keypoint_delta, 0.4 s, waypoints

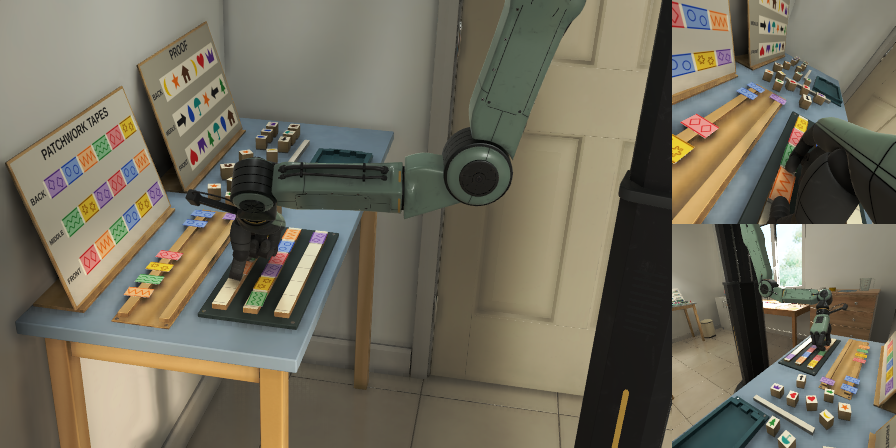R -148 749 1365, -18 98 4, 21 0 98, 21, tips 22 28 129, 23 83 130, 8 52 84, -13 49 75. Base. Camera 1565, 1 43 90, 100 -3 0

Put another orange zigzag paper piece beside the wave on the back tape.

R500501500498500496500500505t500499500i500501500m500500501r500500500 B500500500
